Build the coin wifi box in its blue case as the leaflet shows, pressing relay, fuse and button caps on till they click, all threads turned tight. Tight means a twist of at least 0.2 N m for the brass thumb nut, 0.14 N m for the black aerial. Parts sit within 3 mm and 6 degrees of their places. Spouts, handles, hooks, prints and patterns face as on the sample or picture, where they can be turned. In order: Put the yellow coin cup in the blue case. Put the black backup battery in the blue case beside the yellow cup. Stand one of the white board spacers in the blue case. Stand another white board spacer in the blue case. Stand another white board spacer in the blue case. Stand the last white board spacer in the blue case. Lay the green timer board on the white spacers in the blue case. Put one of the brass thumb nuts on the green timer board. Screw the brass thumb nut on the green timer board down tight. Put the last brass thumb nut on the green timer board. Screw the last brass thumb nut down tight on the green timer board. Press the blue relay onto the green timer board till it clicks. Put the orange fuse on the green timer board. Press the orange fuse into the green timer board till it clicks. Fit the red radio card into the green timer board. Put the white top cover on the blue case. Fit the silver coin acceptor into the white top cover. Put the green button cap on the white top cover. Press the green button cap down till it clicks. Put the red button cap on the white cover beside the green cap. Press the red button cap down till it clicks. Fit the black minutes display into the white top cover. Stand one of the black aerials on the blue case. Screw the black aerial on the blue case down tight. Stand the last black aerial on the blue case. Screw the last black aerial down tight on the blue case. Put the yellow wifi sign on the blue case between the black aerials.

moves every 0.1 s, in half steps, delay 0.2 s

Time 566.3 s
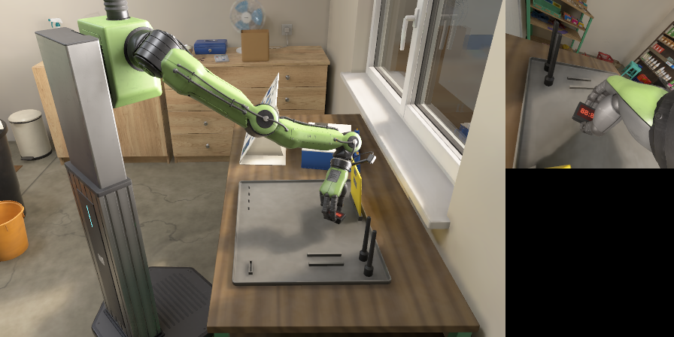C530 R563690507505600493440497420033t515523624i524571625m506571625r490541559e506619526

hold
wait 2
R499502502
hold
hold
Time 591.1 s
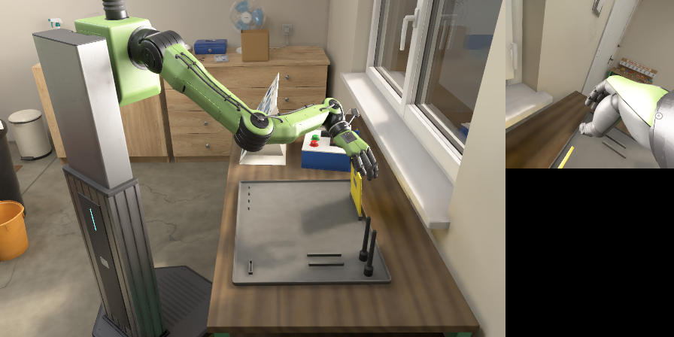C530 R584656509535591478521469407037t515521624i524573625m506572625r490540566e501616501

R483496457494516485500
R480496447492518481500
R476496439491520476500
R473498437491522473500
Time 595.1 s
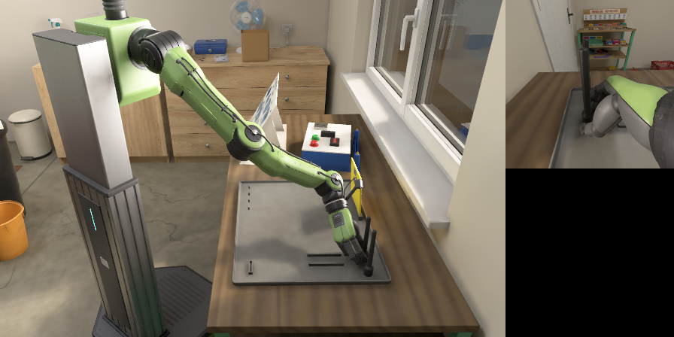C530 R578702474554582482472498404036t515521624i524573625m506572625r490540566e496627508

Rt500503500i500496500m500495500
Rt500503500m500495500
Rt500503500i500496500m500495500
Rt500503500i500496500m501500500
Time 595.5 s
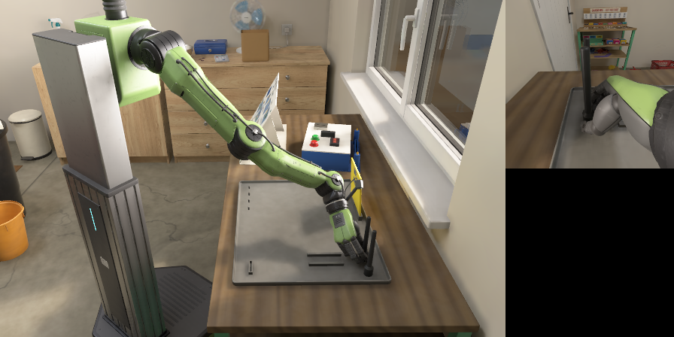C530 R578702474554583483472498404026t515525624i524567625m506565625r490540566e496627508

Rt499501500i500496500
R500496500t499499500i500496500m500501499
R502484501496500499500i500496500
R505468504493502500500t501508498i499498499m499496498r500500499
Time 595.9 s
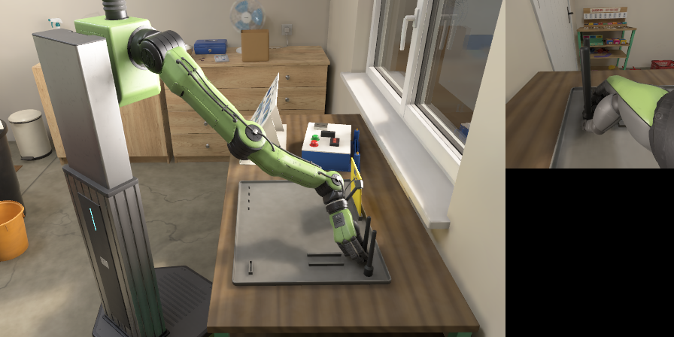C530 R578702474554583483472498404021t515527624i524563625m507564626r490540566e496627508

R513450512491500498500t502516496i499496498m499492498r500500497
R525440524493498500500t501513497m500494498
R536430535494494501500t501512497i499494498m500493498r500500497
R543428543494490501500t500513497m500492497r500500497
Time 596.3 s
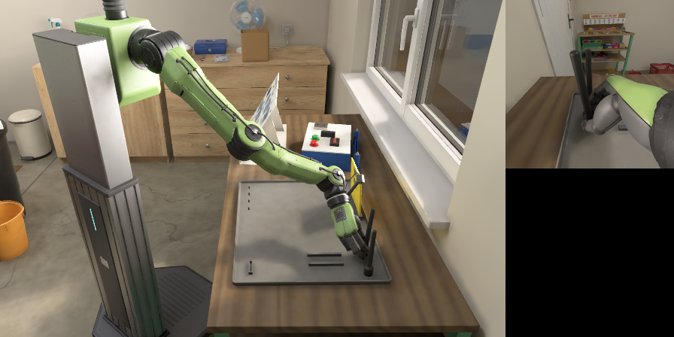C530 R580696475554581479472494404019t515529624i524561625m506564625r490540565e496626505

R545426547496486502500
R545426547498484503500t500514496i499494498m500492497r500500497
R545430549499482502500t501515496r500501497
R545438549502480501500i499493498m500491497
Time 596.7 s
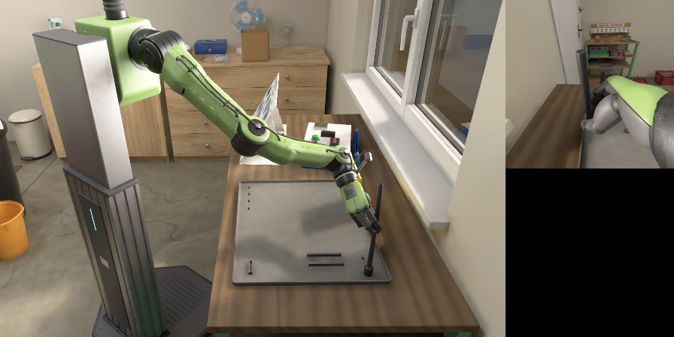C530 R588681483555581479478490403018t515529624i523561625m506563625r490540561e499621504

R542456547502480501500r500501498
R535476539503478502500t500516495r500501498
R527496528504482501500
R517510518504486501500t501517495m499490496r500501499
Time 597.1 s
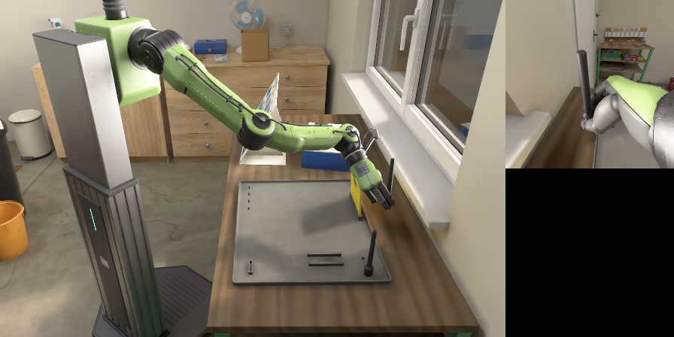C530 R597669493556582487491490401018t515529624i524561625m507563625r490541558e503617506

R508510509503492500500r500501499
Ri499493498r500501499
hold
Rt501518494m500489495
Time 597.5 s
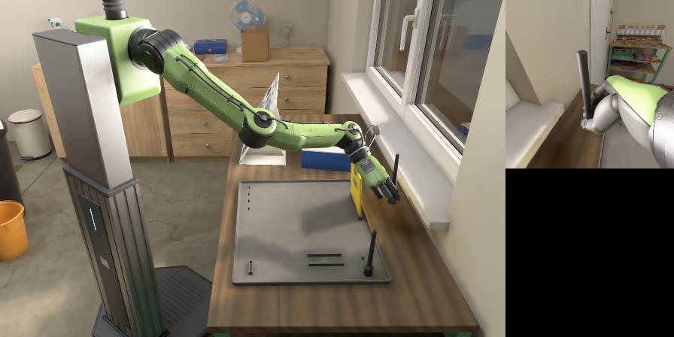C530 R601669498556583494502492400017t515529624i524561625m506563625r490542556e504617508

Rt501519494i498492497 B500500501
B500500508
Rm499489495 B500500521
R499500504 B500500537
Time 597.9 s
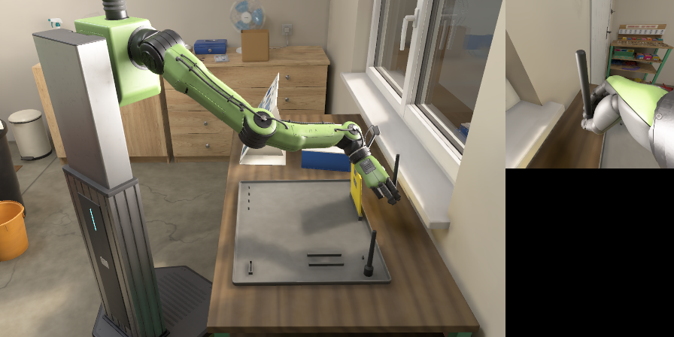C530 R602669498556583495502492400017t515529624i524560625m507563625r490543556e504618508

B500500551
B500500562
R499498504 B500500569
B500500574
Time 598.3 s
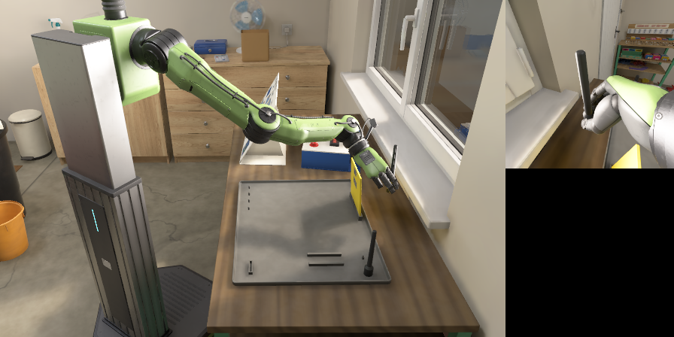C530 R606670518556583500511493401017t515529624i523560625m506563625r490543556e507618518

B500500575
B500500573
B500500567
B500500558
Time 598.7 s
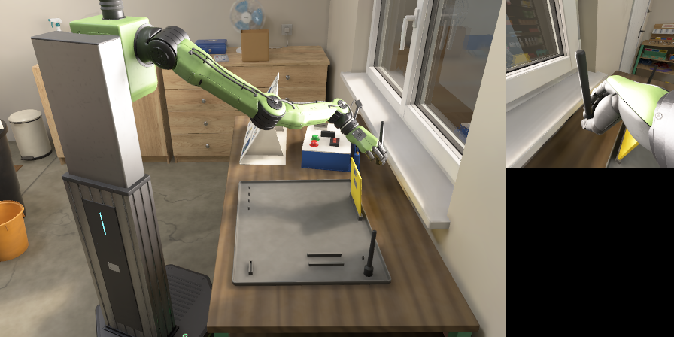C530 R608669563555583512532493406017t515529624i523560625m506563625r490543556e512618542

B500500546
R501500497 B500500531
B500500516
R502500495
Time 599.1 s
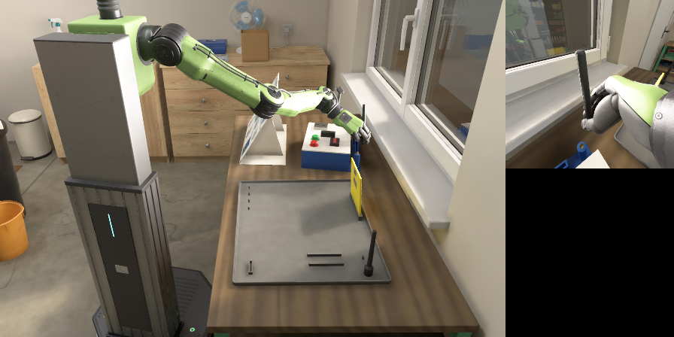C530 R602669600552583521548492412017t515529624i523560625m506563625r490543556e511618563

hold
hold
Rt500519494i500493498
hold
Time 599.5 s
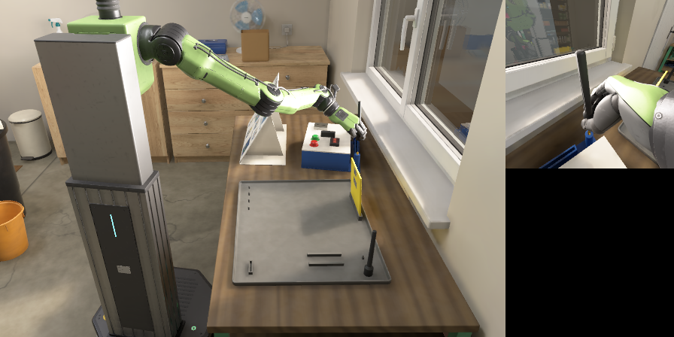C530 R601669605552583523550492414017t515529624i523560625m506563625r490543556e511618566

hold
R501514502503496501500
R502530504503494503500
R499540503506494504500
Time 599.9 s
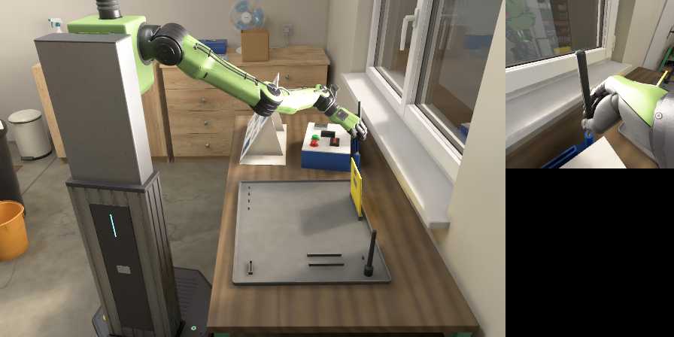C530 R601669605552583523550492414017t514529624i524560625m506563625r490543556e511618566

R498542501505494502500
R497538497505496502500
R496530495
R497516497503498501500
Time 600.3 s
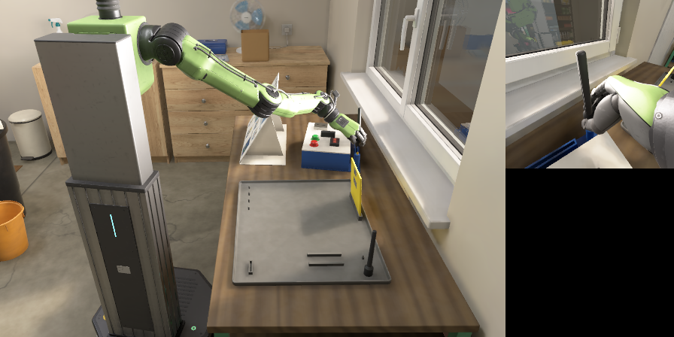C530 R601677606549583528554496416017t514529624i524560625m506563625r490543556e509620567

hold
hold
hold
hold
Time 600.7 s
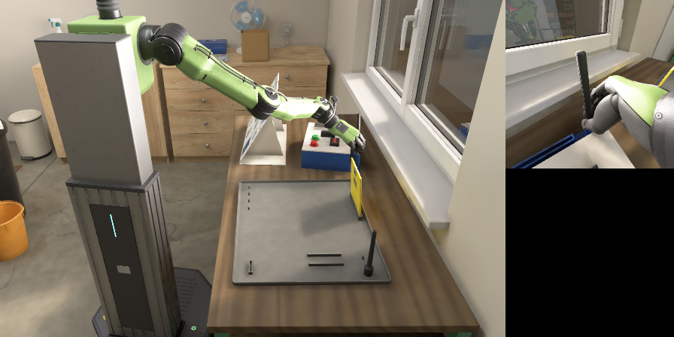C530 R601681605548583530555498417017t514529624i524560625m506563625r490543556e509621567

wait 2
R500502500500498500500
R503504501501494497500
R504506498503492497500
R504504498503492497500
R502506499501494497500i498494498m499488495
R500508500502494499500
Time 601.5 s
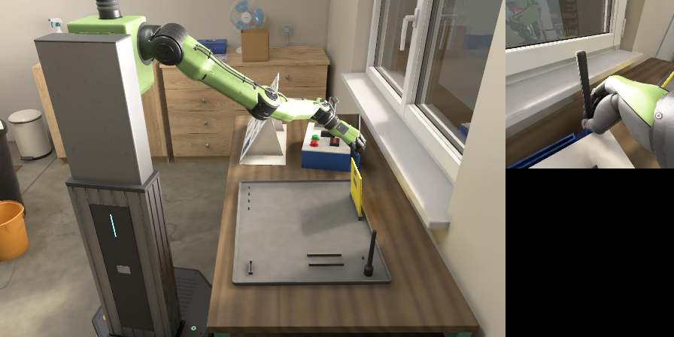C530 R601682605548582532558498418017t514529624i524560625m506563625r490543556e508621566

R500510500500494500500
R500510500500494500500
hold
hold
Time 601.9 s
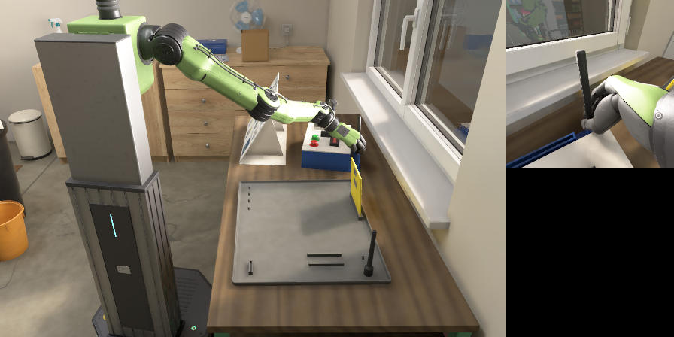C530 R601683605547581535562498421017t514529624i523560625m505563625r490543556e508622565

hold
hold
hold
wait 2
R501498502501508502500
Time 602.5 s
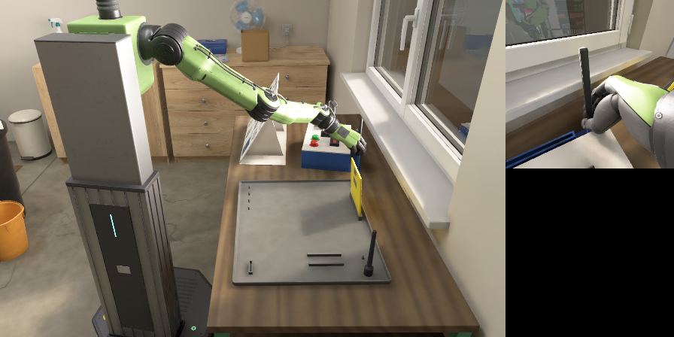C530 R601684605547581536563498422017t515530624i523561625m505563625r490543556e508622565

R499498503501514506500
R499500503
R499500503501504502500
Rt499518495m501487494
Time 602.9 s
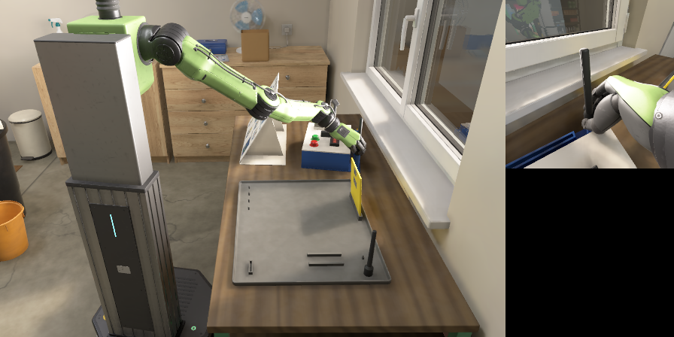C530 R601684605546582533558500418017t514530624i523561625m505563625r490543556e508621568

hold
hold
R498500501502502499500t500509497i500496499m500493497
R500500500502504499500t500500499i500499500m499500500
Rt500498500i500501500m499501500
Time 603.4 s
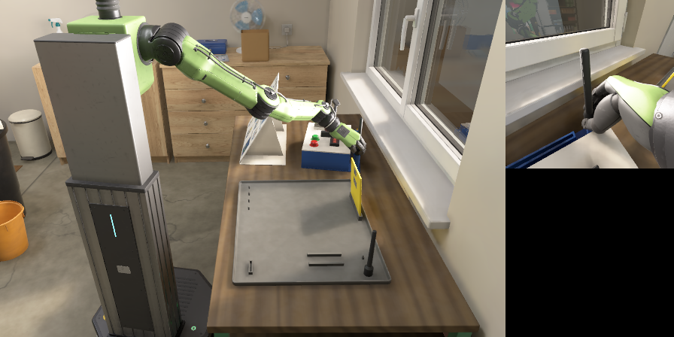C530 R601684605546582533557501418017t514530624i523561625m506564625r490543556e508621569

R498500501500502500500t500498500i499503500m499502500
R498500501503506501500t500497500i500504500m500503500
R497500499506510499500t500497500i500504500m500503500
R497500497508514499500
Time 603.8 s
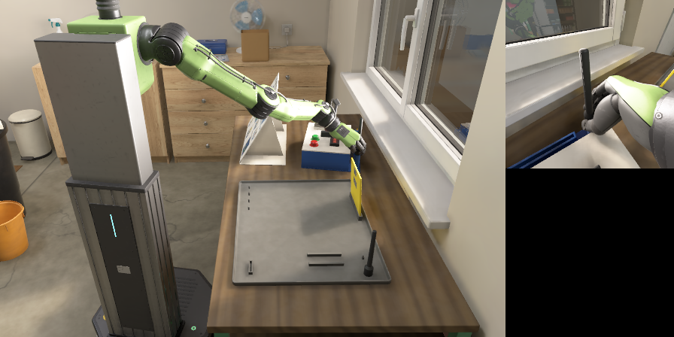C530 R601684605547582533556502417021t514528624i524562625m505566625r490543556e508621569

R495500498508514499500i500503500r500499503
R497500499i500503500m501501500r500499505
R497500499502504499500t501499501r500499506
R499500498r500499506
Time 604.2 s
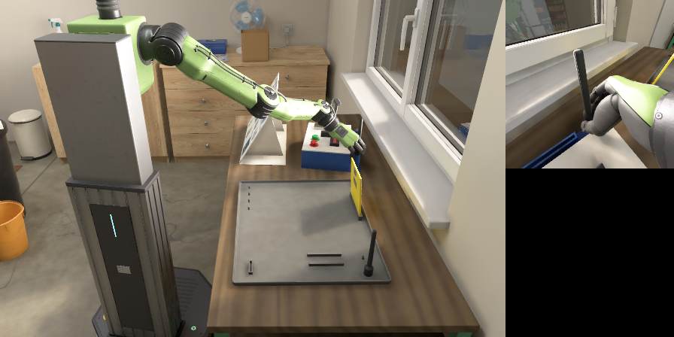C530 R601684605550580533548506413027t514525624i524567625m505569626r490543556e508621570

Rr500499505
Rr500499504
hold
hold
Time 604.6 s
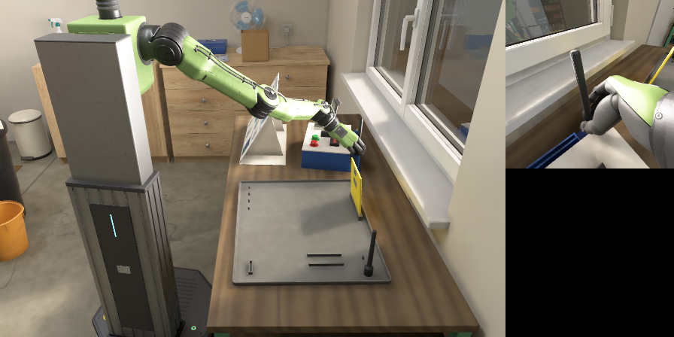C530 R601685605551579533547507412030t515524625i524569625m506569626r490541564e508621570

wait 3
R488494503497502499500t501504499i500499500m500498499
R480492500497504497500t501509498i500497499m500496498r500500498
R490500487t500503500i500499500m500499500r500499500
R507510475t500504499i499497499m500498500r500500499
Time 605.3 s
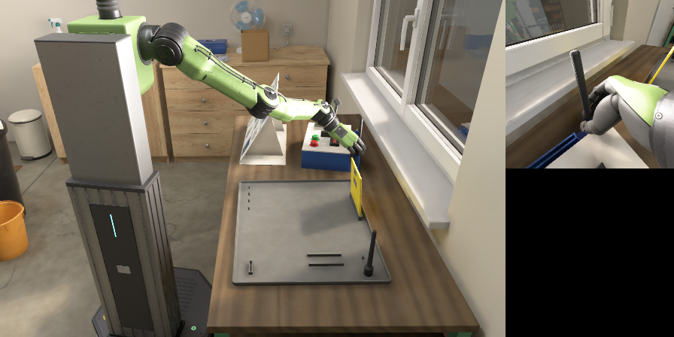C530 R600684605551579533546506412029t515525625i524569625m506569625r490540566e508622570

R517510484t500496501i500500501m500501501r500500501
R520506496501498502500t500499500
R523504503502496504500t501502500
R525502507503496503500t502504500
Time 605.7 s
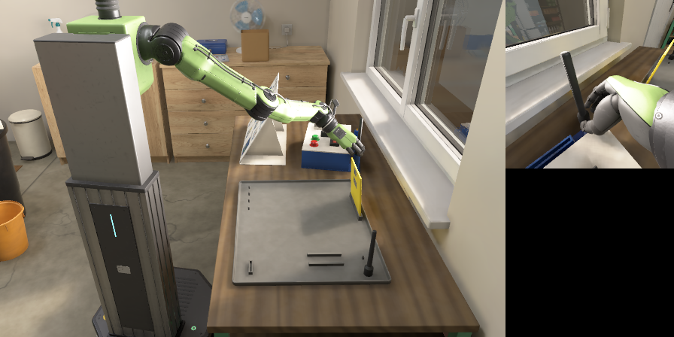C530 R600685603553579532546505411027t514524624i523567625m506567625r490540565e508622568

R520498506503496503500t502506499
R513494510503496501500t502507499
R498490521501496502500t501506499
R487490530
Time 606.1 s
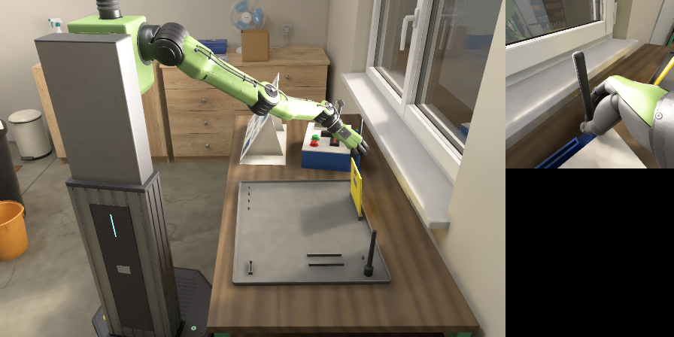C530 R604685604550579535548508413029t515523625i524568626m506567625r490540566e509619574

R481494521500502500500t500501500
R480496504499504498500t500498500
R481498496497504497500m500496499
R479498492497504497500
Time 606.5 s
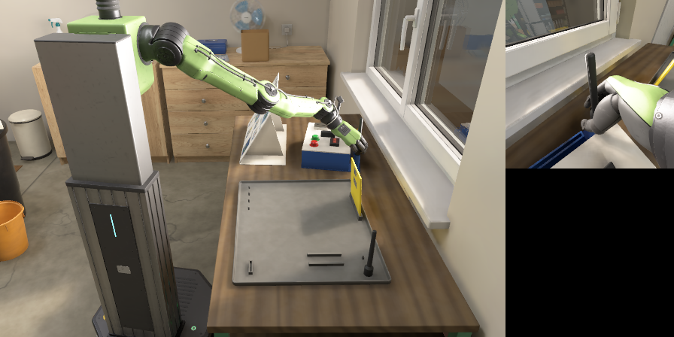C530 R603683608549580536549509413025t515528624i524568626m507571626r490540566e508620574

R478498490497506497500m499492497
R483500486i500499499m499491497
R495508478499504498500i499497499m499492498
R508512473499502498500i499496499
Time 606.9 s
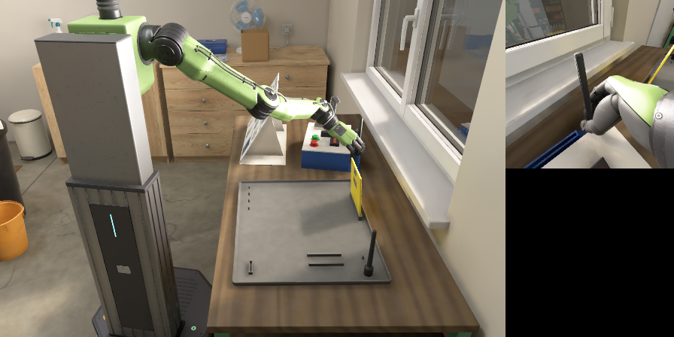C530 R599683606551579533546506412029t515526624i524570626m507571626r490540566e508622569

R518510481500500500500m500502501
R521504497502496504500i500499500
R522502506502496504500i500501500m500503501
R522502506503496503500t501506500
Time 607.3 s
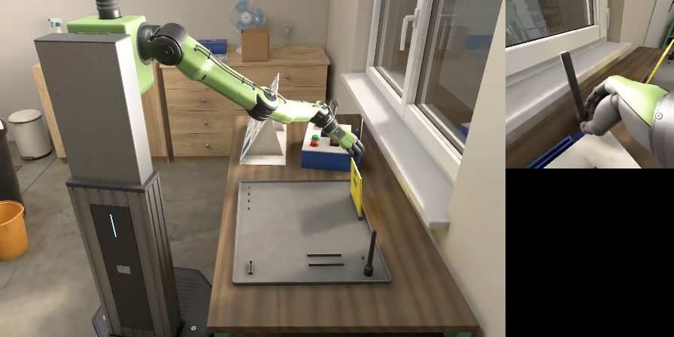C530 R600685602553579532546505411027t514523624i523566625m506564624r490540566e508622568

R520500506503496503500t501507500
R513496510503496501500t501508500
R498490521503496501500t501507499
R487488530t501505499
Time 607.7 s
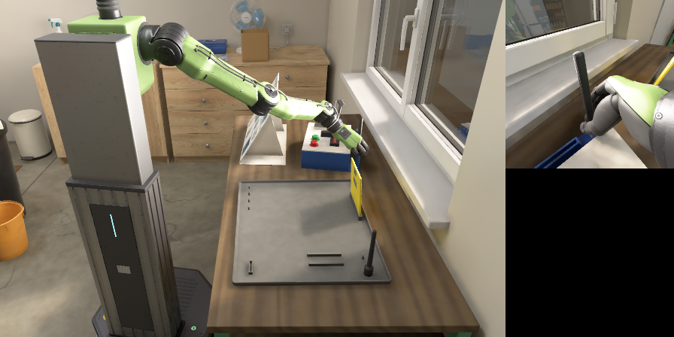C530 R604685604550579535548508413028t514523625i523567625m506567625r490540566e509619574

R480492520498502501500t500500499
R479496503497504499500t500497500
R481498496497504497500
R479498492497504497500m500494497
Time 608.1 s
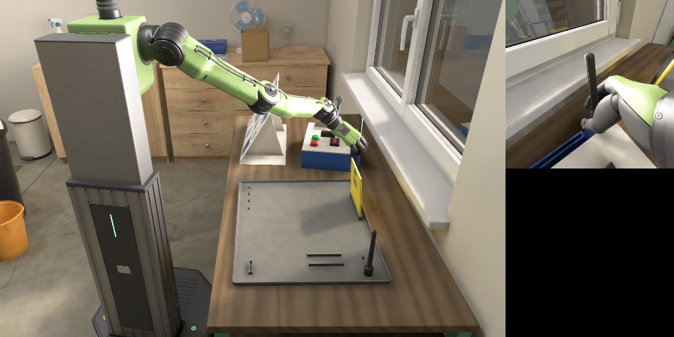C530 R603683608549579536549509413024t515530624i523567625m506571627r490540566e508620574

R478498490497506497500m500492497
R482500488m500492497
R496508480499504498500i500497500m499493498
R509514472i500496499
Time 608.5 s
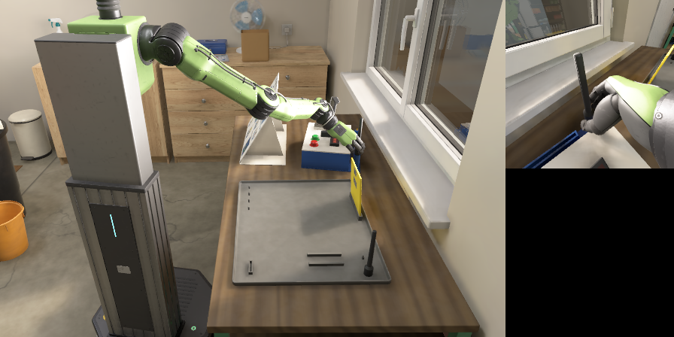C530 R599683606552579532546506412028t515527624i524570626m507570626r490540566e508622569

R518510481500500500500m500500501
R521504497501496502500i500499500m500503501
R522502506502496504500i500501500
R522502506503496503500t501505500
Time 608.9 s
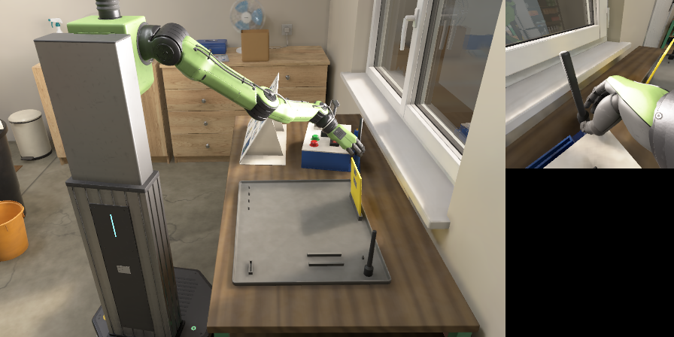C530 R600685602553579532546505411027t514523625i524566625m506564624r490540566e508622568

R520500506503496503500t502506499i500501500
R513496510503496501500t502507499
R498490521501496502500t501507499
R485488531t500502500
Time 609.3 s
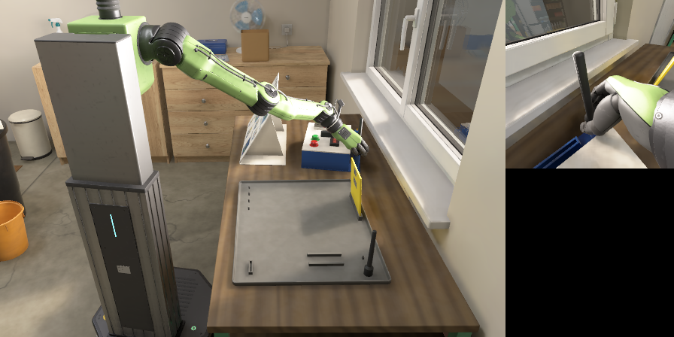C530 R604685604550579535548508413029t514523625i524567625m506567625r490540566e509620574

R481492521500502500500t500499500
R482496504499504498500t499497500
R481498496497506497500m500496499
R479498492m500493498
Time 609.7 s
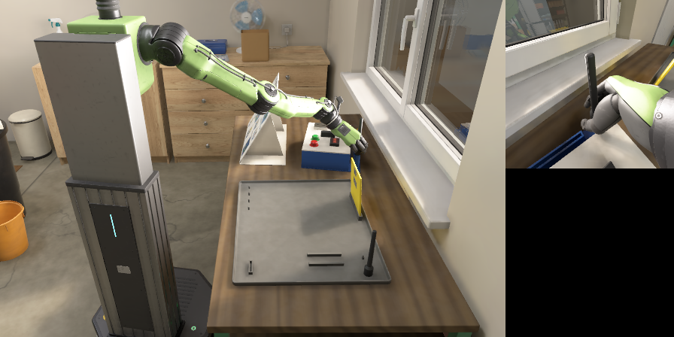C530 R603683608549580536549509413025t516529624i524567625m506571626r490540566e508620574

R478498490497504497500
R482500488497504497500m500491497
R494506481499504498500i499497500m499492498
R508512473m499494498
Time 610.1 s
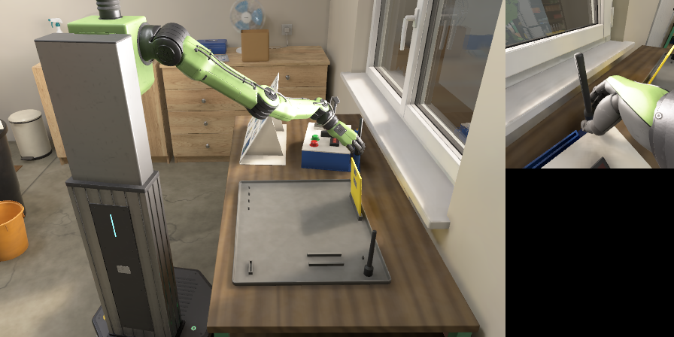C530 R599683606551579533547506412029t515526624i525570626m507571626r490540566e508622569

R517512479m500499500
R521504497501498502500m500503501
R522502506503496503500t501504500m500504501
R523500507503494503500t503505500m500503501
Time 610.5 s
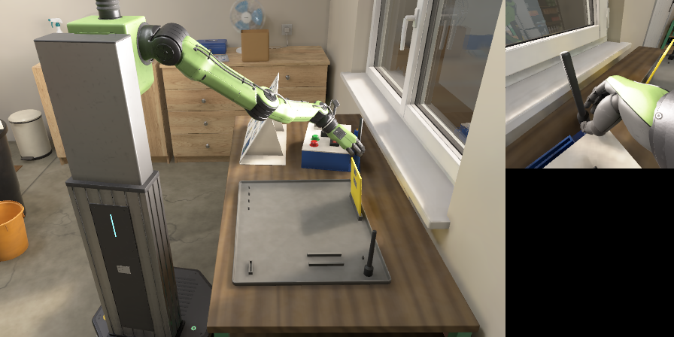C530 R600685602553579532545505411027t514523624i524567626m506563624r490540566e508622568

R520498506503494503500t504506500
R513494510t503507500
R498490521503498501500t502506500
R487488530
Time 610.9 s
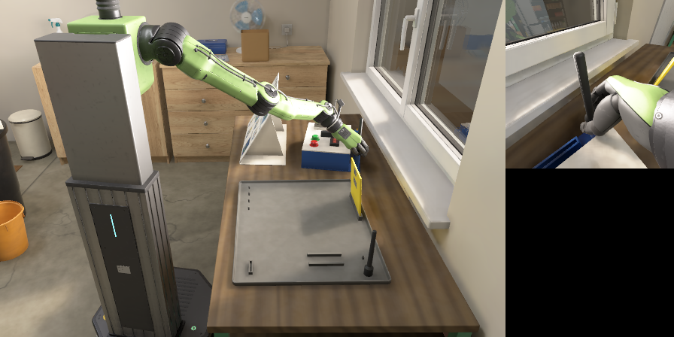C530 R604685604550579535549508413028t515524625i524567626m506567625r490540566e509620574

R480492520498500501500t499500500
R482498504497504499500t499498500
R481500496497504499500t499497500
R479500492497504497500t499496500i500503500m499496498
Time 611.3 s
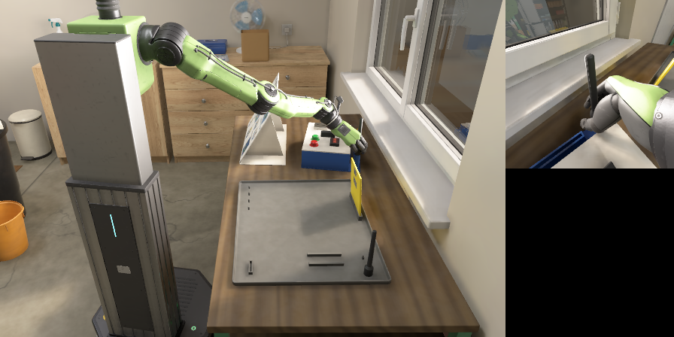C530 R603683608549579536549509413024t516529625i524567626m506571627r490540566e508620574

R489504490m499494498
R503508488m499494497
R507508490m500495498
hold
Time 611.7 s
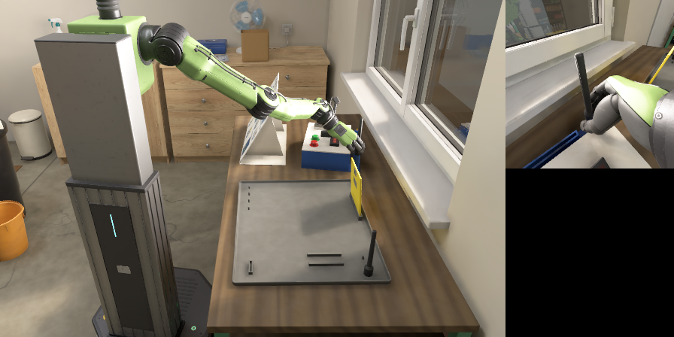C530 R600684606551579533547507412030t515525625i524570626m506572626r490540566e508622570

Rm500501501
Rm500502501
hold
hold
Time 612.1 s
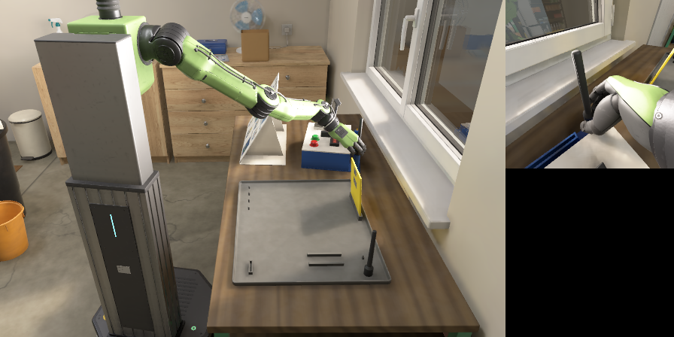C530 R601685605551579534547507412029t515524625i524570626m506568625r490540566e508621570

hold
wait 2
R487494501499504498500t500504499i500498499m500499499
R479490498497504497500t501509498i500495499m500497499r500500498
R489498485497504497500t500503500i500498500m500499500r501500500
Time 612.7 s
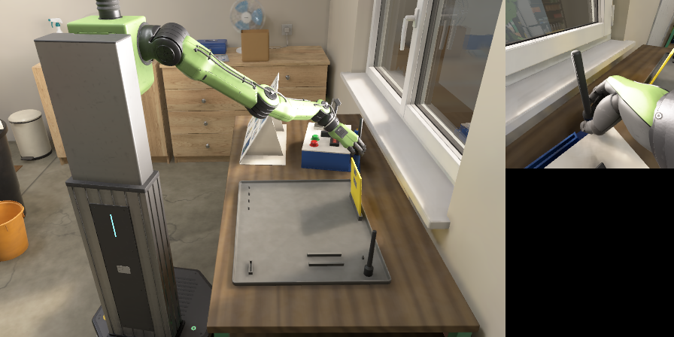C530 R601685605551579533547507412030t515525625i524570626m506569625r490540566e508621570

R507508475t500505499i500496499m500498500r500500498
R517510484500500500500t500496501i500500501m500500501r500500501
R523506497501498502500t500499500i500501500
R525506502503496503500
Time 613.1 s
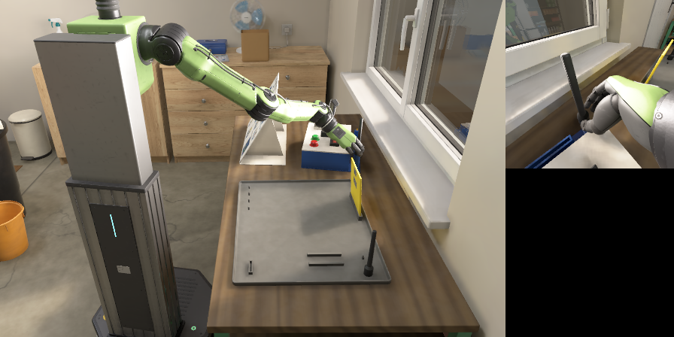C530 R599684602553579531545505411026t515525624i524566625m506567625r490540565e508622567

R524504505503496503500t502504500
R520500506503496503500t502506499
R513494510503496501500t502508499
R499490522501496502500
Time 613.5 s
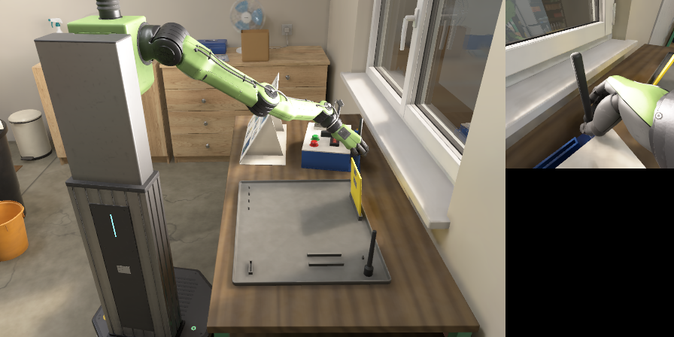C530 R604685604550579535548508412030t514522625i524567625m506567625r490540566e508620572

R485488531
R480492520500502500500t500501500
R481498502497504499500t500499500
R480500494497504497500t500498500
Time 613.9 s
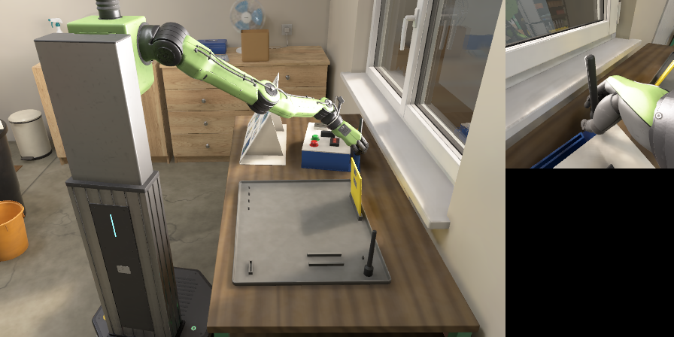C530 R603683608549580536549509413025t515528624i524567625m506570626r490540566e509619575

R479498492497504497500m500494498
R481498491497506497500
R484500488i500499500m499492497
R495508478499504498500
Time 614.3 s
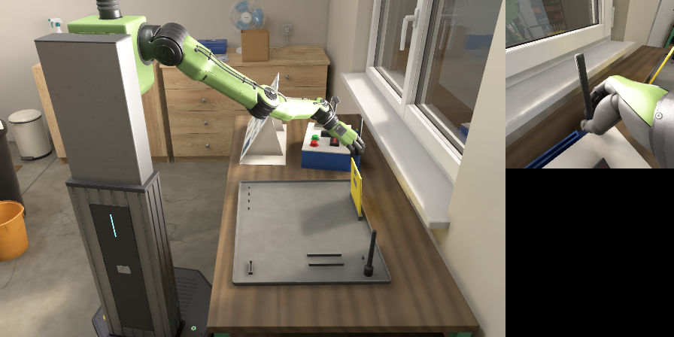C530 R600683606551579533547506412028t515527624i524569625m507571627r490540566e508621570

R509514472499502498500i499498500
R518512481500500500500m500501500
R521504497501498502500t500501500m501503501
R522502506503496503500t501505500
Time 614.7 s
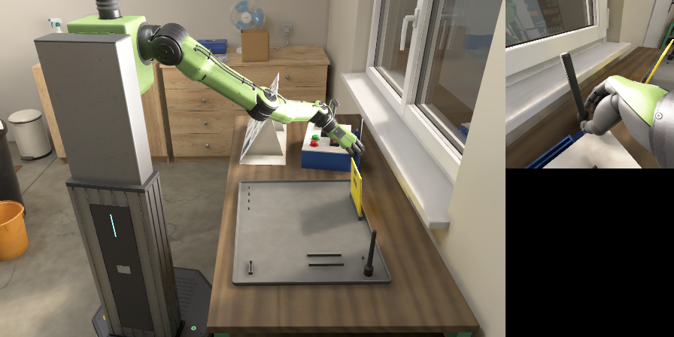C530 R600685602553579531545505411027t515523624i523567625m506564624r490540566e508622567

R523502507503496503500i501500500
R520500506503496503500t502508499
R515496509503496501500t502508499
R498490521501496502500t501506499
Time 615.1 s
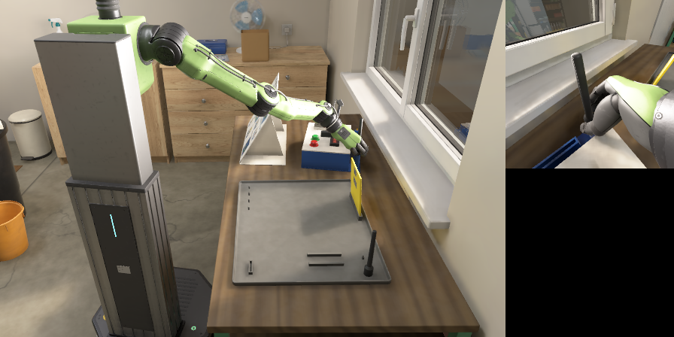C530 R604685604550579535548508412028t514524625i524567625m507567625r490540566e508620572

R486488528
R480492520500502500500t500501500
R482496504497504499500t500498500
R481498496497504497500t499497500m499497499
